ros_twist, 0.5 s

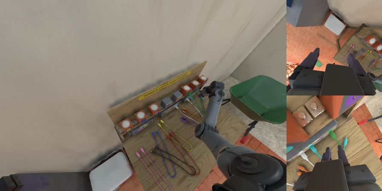R 346 -793 82, 23 -21 -95, -47 -88 8, 25. L 321 210 478, 0 0 -100, 38 -92 0, 94. Base. Camera 221 -44 779, 50 -36 -79, -58 -81 0

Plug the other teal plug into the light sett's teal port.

right_twist: {linear: {x: -0.032, y: -0.088, z: 0.001}, angular: {x: 0.22, y: 0.07, z: -0.58}}
right_gripper: {position: 0.025}
left_twist: {linear: {x: 0.000, y: 0.000, z: 0.000}, angular: {x: 0.00, y: 0.00, z: 0.00}}
left_gripper: {position: 0.094}
cmd_vel: {linear: {x: 0.000, y: 0.000}, angular: {z: 0.000}}
